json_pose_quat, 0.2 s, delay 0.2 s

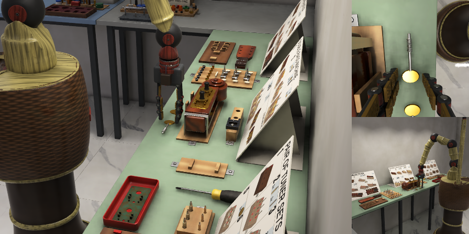R 466 -80 33, 0 0 -100, -91 41 0, 46. Camera 243 -1487 779, 15 87 -47, 98 -17 0
{"arm": {"position": [0.466, -0.080, 0.033], "rotation": [0.000, 0.543, -0.840, -0.001], "gripper": 0.046}}

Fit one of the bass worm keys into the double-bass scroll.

{"arm": {"position": [0.465, -0.080, 0.019], "rotation": [-0.001, 0.543, -0.840, 0.001]}}
